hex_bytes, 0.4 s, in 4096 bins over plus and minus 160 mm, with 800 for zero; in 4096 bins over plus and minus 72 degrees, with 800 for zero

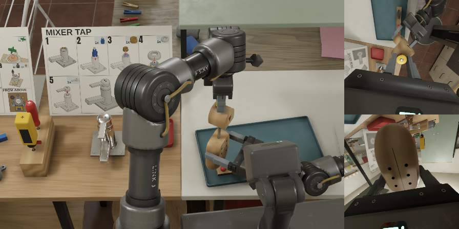R 93 1234 951, -87 1 49, -49 0 -87, 84. L 97 1057 950, 0 100 -1, -2 -1 -100, 26. Base. Camera 1409, -2 76 65, 100 3 0

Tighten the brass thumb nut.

8008008008008008005388008017FB801804983FF6800800800
